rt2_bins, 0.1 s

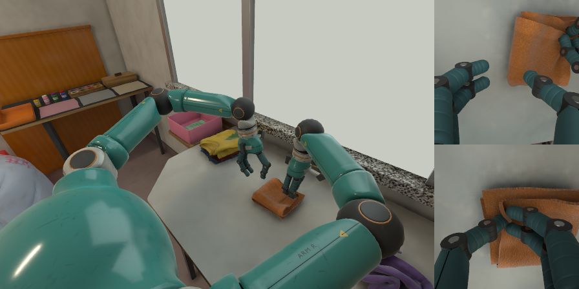R 599 -73 34, -8 5 -100, -99 -10 7, 0, tips 0 -8 144, 12 8 145, -12 6 145. L 543 42 82, 2 -23 -97, 11 -97 23, 41, tips 0 29 145, 12 -29 146, -12 -29 147. Base. Camera 106 -339 598, 49 67 -56, 77 -64 -8

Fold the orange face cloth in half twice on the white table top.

0 129 129 128 129 124 128 249 128 124 129 128 132 129 128 132 129 128 128 128 128 128 128 172 128 128 128 128 128 128 128 128 128 128 128 128
